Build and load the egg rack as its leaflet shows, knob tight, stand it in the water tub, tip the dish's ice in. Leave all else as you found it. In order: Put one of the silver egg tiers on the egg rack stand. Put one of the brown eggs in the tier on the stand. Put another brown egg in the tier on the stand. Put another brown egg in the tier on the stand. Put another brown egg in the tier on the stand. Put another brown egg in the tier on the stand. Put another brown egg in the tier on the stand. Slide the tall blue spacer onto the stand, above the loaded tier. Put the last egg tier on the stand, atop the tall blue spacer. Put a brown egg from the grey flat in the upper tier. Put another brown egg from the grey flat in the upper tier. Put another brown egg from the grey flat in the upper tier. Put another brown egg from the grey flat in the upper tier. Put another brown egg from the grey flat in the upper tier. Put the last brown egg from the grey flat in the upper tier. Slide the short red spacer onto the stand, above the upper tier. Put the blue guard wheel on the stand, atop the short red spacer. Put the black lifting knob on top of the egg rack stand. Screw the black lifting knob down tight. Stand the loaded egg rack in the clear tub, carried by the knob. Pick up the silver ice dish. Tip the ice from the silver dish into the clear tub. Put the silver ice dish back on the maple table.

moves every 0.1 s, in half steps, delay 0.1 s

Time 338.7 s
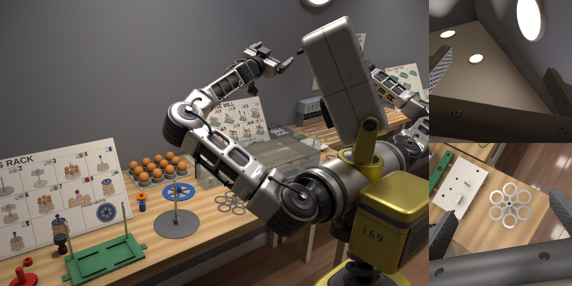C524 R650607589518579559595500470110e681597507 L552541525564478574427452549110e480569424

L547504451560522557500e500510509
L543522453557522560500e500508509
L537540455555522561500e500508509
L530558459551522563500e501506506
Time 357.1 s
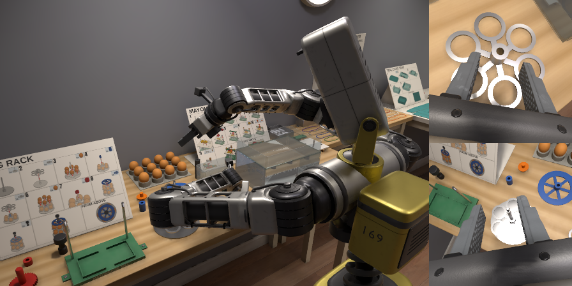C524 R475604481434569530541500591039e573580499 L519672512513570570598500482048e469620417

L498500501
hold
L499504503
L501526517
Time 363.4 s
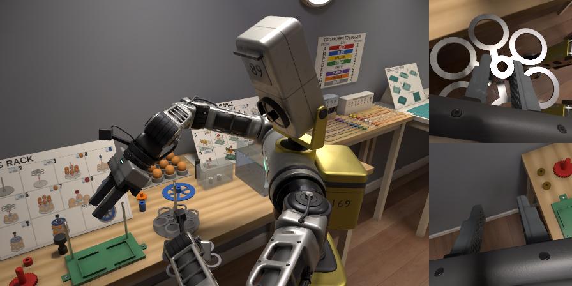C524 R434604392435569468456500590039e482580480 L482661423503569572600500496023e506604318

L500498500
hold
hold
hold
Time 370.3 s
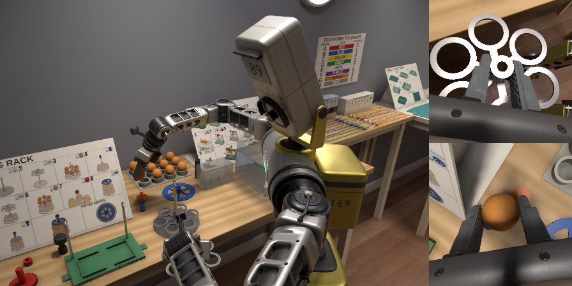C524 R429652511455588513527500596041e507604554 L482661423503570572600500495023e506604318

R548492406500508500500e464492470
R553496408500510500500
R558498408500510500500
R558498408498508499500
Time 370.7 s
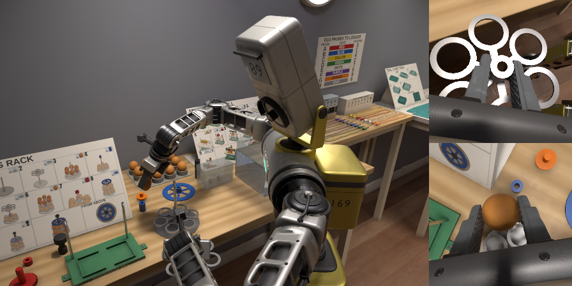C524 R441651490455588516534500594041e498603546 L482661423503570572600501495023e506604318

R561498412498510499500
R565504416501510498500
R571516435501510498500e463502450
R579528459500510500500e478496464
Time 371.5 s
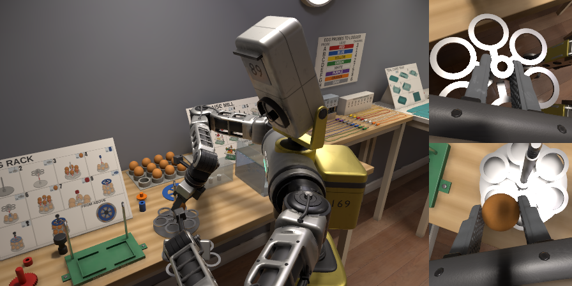C524 R472662475458588522547501588041e489606534 L482661423503570572600501495023e506604318

R528520516501504498500
R509506505
hold
hold
R499524502
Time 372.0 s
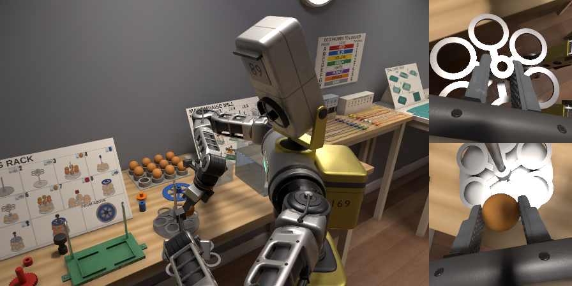C524 R476665477459588523549500587041e490608536 L482661423503570572600500496023e506604318

R498548504
R499550502
R500540500
R500530500
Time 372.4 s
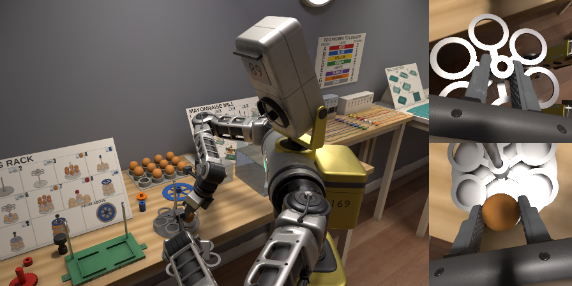C524 R475673477459588523549500587041e490614536 L482661423503570572600500496023e506604318

R500520500
hold
R500502500500500500510
hold
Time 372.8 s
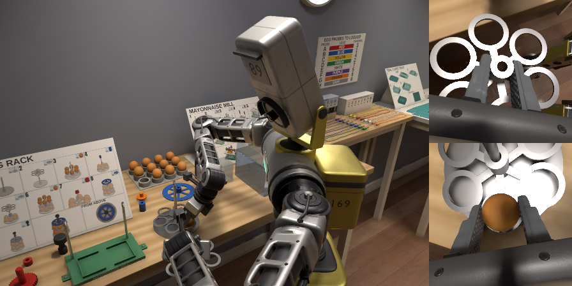C524 R475677477459588523548500587041e491615535 L482661423503570572600501496023e506604318

hold
hold
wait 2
R500462500
R497426501e497456505
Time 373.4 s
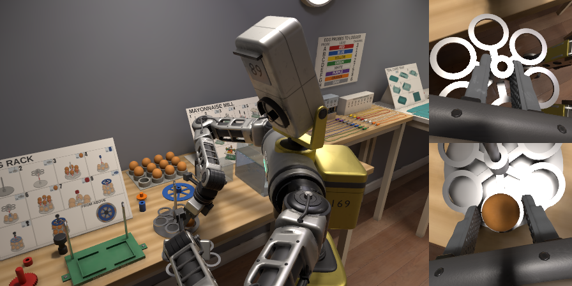C524 R476676477459588523549500587051e491614536 L482661423503570572600500496023e506604318

R487414509500498500500e505444516
R470414519500494500500e517442529
R457416527500492500500e528448537
R449420534500492500500e535450541
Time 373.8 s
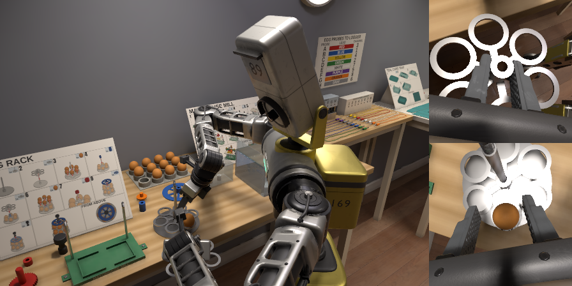C524 R471657480458588521546500589051e494601541 L482661423503570572600500495023e506604318

R445428546500490500500e544462545
R443440559500488500500
R448468575500488500500
R454494586500490500500
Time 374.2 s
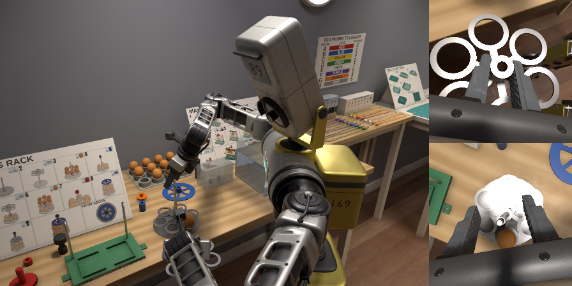C524 R459643491457588518539500592051e505596552 L482661423503570572600501496023e506604318

R463514591502490501500
R469528592502490501500
R472536594500490500500
R472536595500490500500
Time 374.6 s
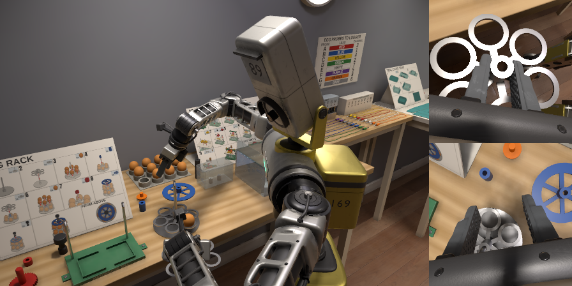C524 R451647511456589515532500595051e520601562 L482661423503570572600500496023e506604318

R472534595499490502500
R471534593501492503500
R472536594502492501500
R472536594500490500500e527502509
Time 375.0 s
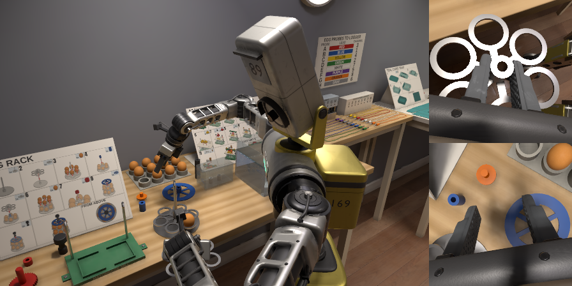C524 R445655532455588512525500597051e530604566 L482661423503570572600501496023e506604318

R472534594500490500500
R472532591502492501500
R477530576500492500500
R482522558500494500500
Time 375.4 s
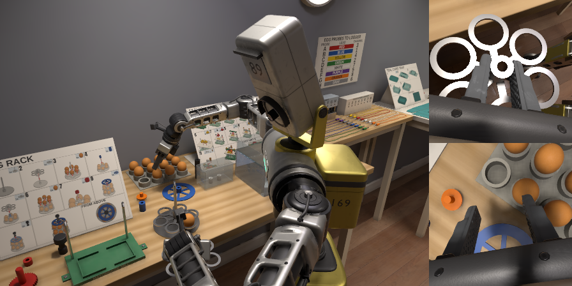C524 R438662552454588509518500598051e533605566 L482661423503570572600501496023e506604318

R491510531
R497502510
hold
hold
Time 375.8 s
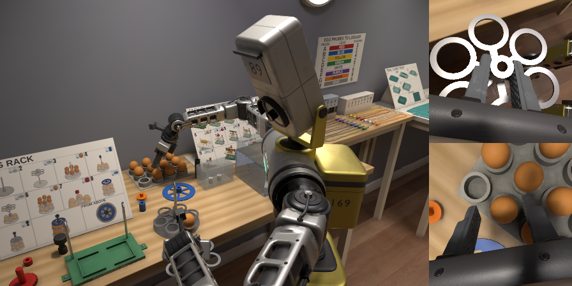C524 R437665558454588508516500599051e532605566 L482661423503570572600500496023e506604318

R501524498
R501546498
R500552500
R498544499
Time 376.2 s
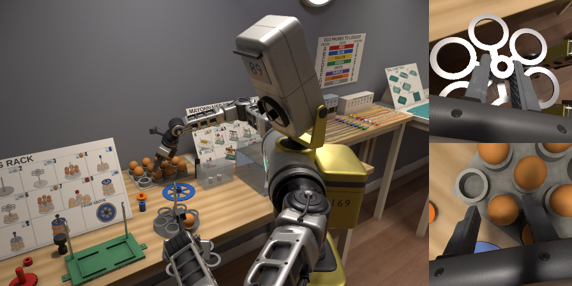C524 R437672558454589508516500599051e531607566 L482661423503570572600500496023e506604319

R500532500
R500522500
R500512500
hold
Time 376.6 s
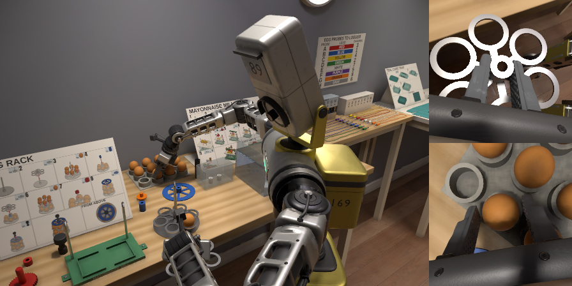C524 R437678558454588508517500599051e530608565 L482661423503570572600501496023e506604318

hold
R500498500500500500496
hold
R500500500500500500496
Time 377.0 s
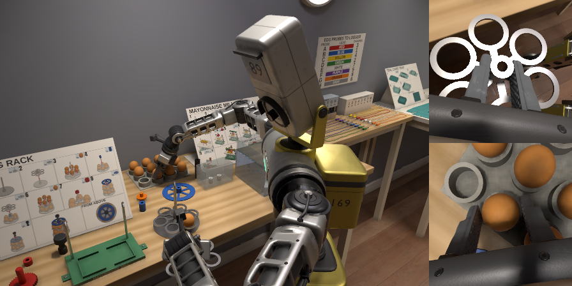C524 R437678558454588508517500599047e530608565 L482661423503570572600501496023e506604318

hold
R500500500500500500496
hold
R500500500500500500496
hold
R500500500500500500496
R500500500500500500505
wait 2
R500462500
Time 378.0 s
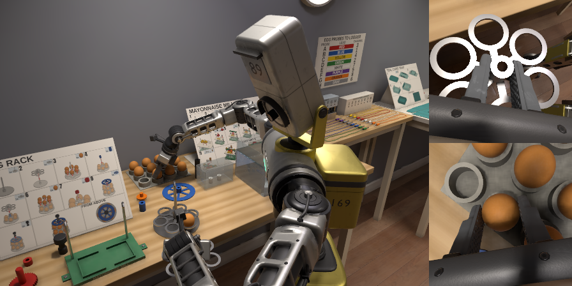C524 R437678558454589508517500599041e530608565 L482661423503570572600501496023e506604319

R501424498
R504414488
R506428474
R511442447e504480502 Le498500499
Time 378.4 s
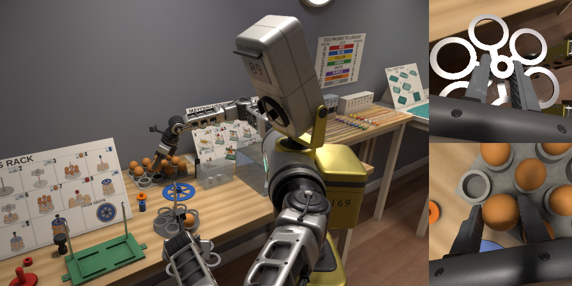C524 R437663556454588508516500599041e533605566 L482661423503570572600501495023e506604319

R517450423500502500500
R522454408
R522456404500502500500
R521460401
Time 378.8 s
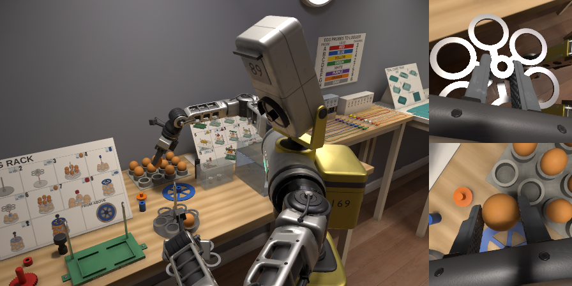C524 R441652539454588509518500598041e531602566 L482661423503570572600500495023e506604319

R520464398500502500500
R521468396
R521472396498502499500e447480477
R520476396498502499500e436476467
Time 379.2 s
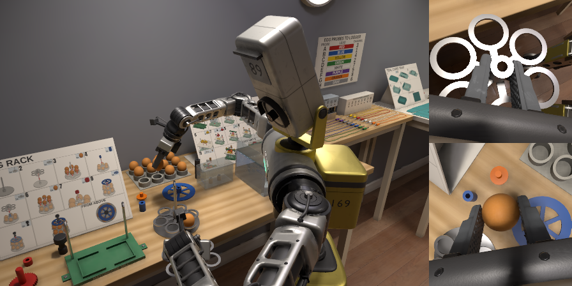C524 R446644517454588509519500598041e521599562 L482661423503570572600500496023e506604319

R520478396500502500500e431476460
R521478394500502500500
R521480394
R522490395498502499500
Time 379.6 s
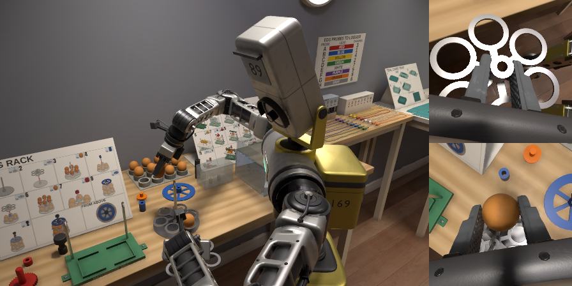C524 R450639494454588510521500598041e505594551 L482661423503570572600500496023e506604319

R526502401
R529528421500502500500
R529556443500504500500
R529584470e475536474
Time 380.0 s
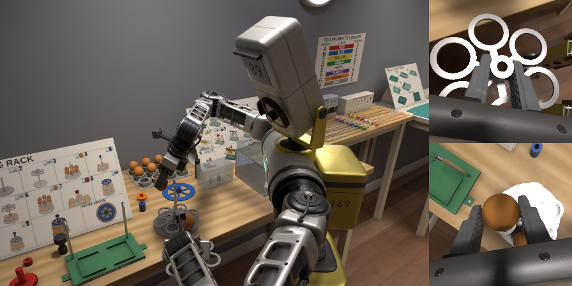C524 R456643474454588511523500597041e492595538 L482661423503570572600501496023e506604319

R529596488e488544485
R524586497500502500500e494544495 Le500500500
R518566500e497536496 Le502500501
R511536501
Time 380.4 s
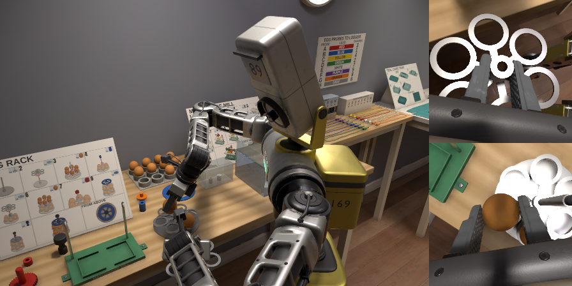C524 R462662471455588512525500597041e490604536 L482661423503570572600501496023e506604319

hold
hold
hold
hold
R500524500
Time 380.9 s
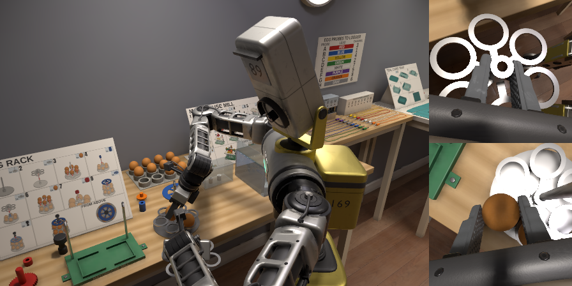C524 R463665471455588512525500597041e490605536 L482661423503570572600500496023e506604319

R497548501
R499552502
R500540500
R500528500
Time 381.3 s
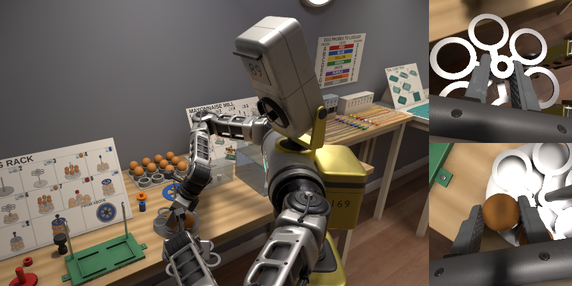C524 R462674472455588512524500597041e490611536 L482661423503570572600500496023e506604319

R500518500
R500510500
R500504500500500500510
hold
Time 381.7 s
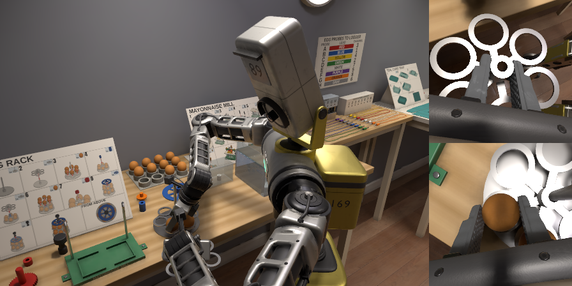C524 R462677472455588512525500597041e490612535 L482661423503570572600501495023e506604319

hold
hold
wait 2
R500460500
R498422499e499454506
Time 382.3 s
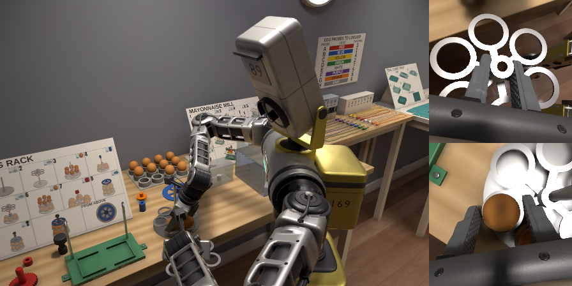C524 R462674472455588512525500597051e490611536 L482661423503570572600500495023e506604319

R488404501e500440509
R474400502e504440506
R461402510500500500500
R455412518
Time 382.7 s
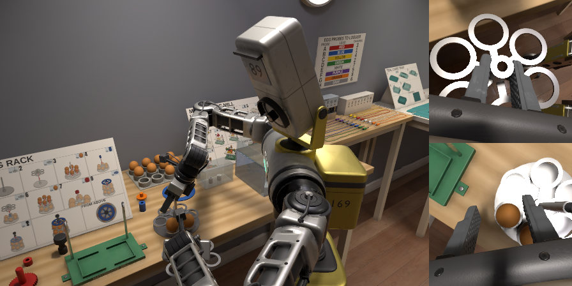C524 R457652472454588512524500597051e491598537 L482661423503570572600500496023e506604319

R452436541500498500500
R452464563
R454490582
R455506594
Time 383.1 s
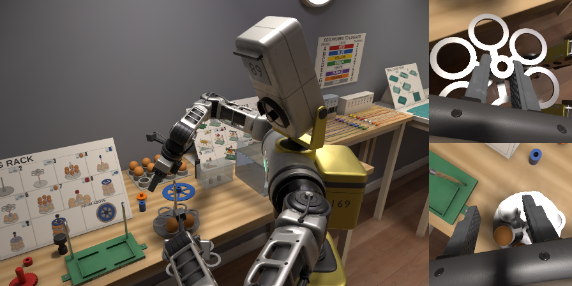C524 R447643485455588511523500597051e498595546 L482661423503570572600500495023e506604319

R455512598
R455514598500498500500e549506541
R455514598
R455514601
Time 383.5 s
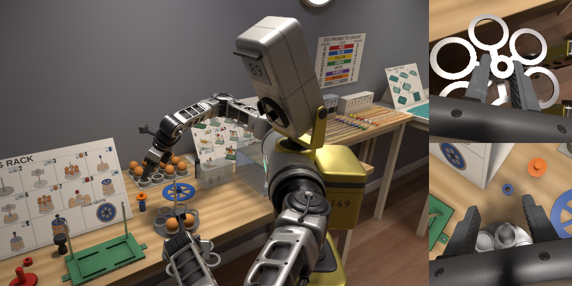C524 R437646507455588510522500597051e509598555 L482661423503570572600500496023e506604319

R456514599
R455514598
R457516597500498500500
R459518598
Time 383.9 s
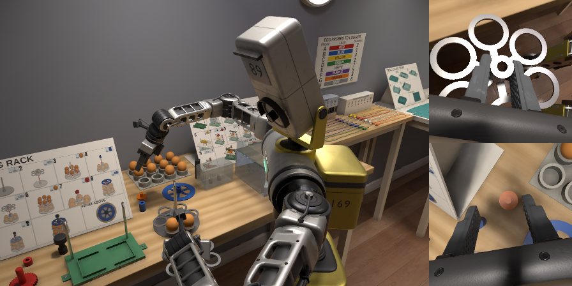C524 R427650528455589510522500598051e514601559 L482661423503570572600501496023e506604318

R461526599
R464534596
R470544595501498503500e496510500
R474548590
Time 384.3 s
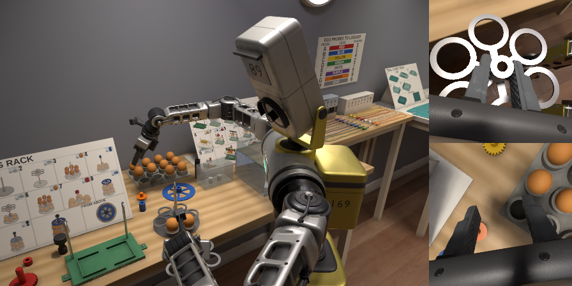C524 R419657550454589509521500598051e515603559 L482661423503570572600501496023e506604319

R482544576
R487536556
R492520529
R498506508
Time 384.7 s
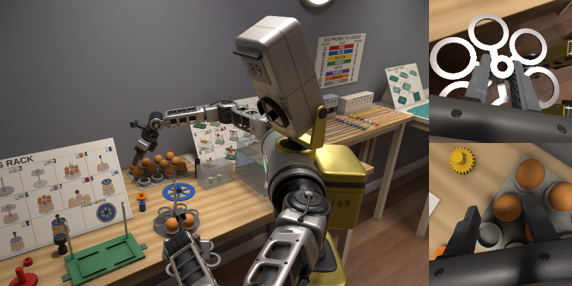C524 R416665563454588509521500598051e513606558 L482661423503570572600500496023e506604319

hold
hold
R500524500
R500546500
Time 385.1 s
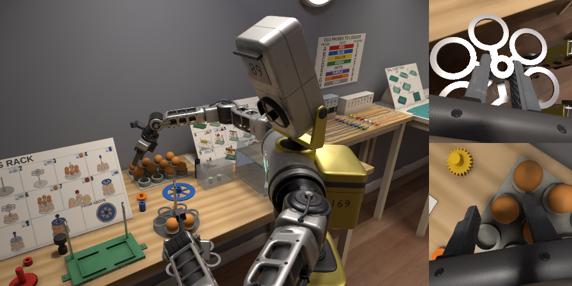C524 R416666563454588510521500598051e513607558 L482661423503570572600501495023e506604319

R500552500
R499546502
R500534500
R500522500
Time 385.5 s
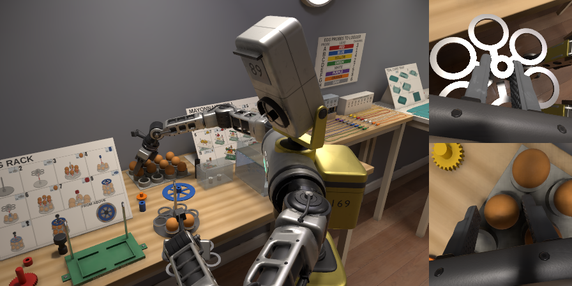C524 R416676563454588510521500598051e511611556 L482661423503570572600500496023e506604319

R500510500
R500504500
hold
R500500500500500500496
hold
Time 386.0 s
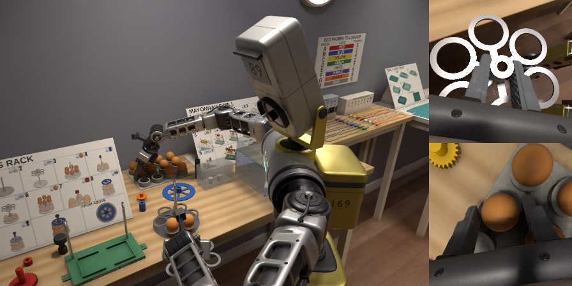C524 R416678563454588510521500598051e511612556 L482661423503570572600501496023e506604319

R500500500500500500496
R500500500500500500496
hold
R501500498500500500496
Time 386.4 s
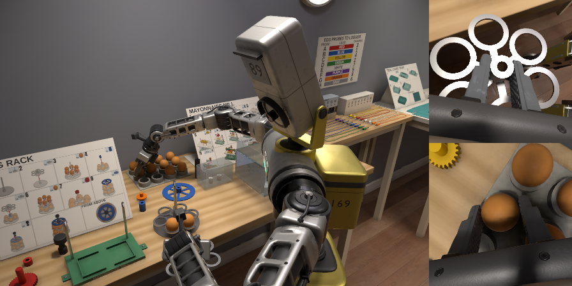C524 R416678563454588510521500598043e511612556 L482661423503570572600500496023e506604319

hold
R500500500500500500496
hold
R500500500500500500496
R500500500500500500505
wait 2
R500466500
